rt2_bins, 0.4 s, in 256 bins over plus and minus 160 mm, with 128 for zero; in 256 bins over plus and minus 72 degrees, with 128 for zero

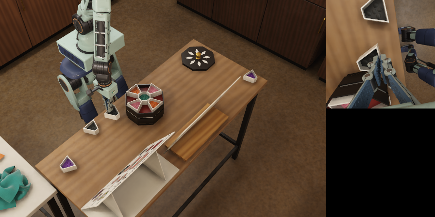R 310 -160 87, 0 0 -100, -100 -5 0, 2. Base. Camera 1229 -830 1479, -41 47 -78, 75 66 1

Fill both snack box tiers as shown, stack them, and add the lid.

0 139 155 192 128 128 156 255 128 128 128
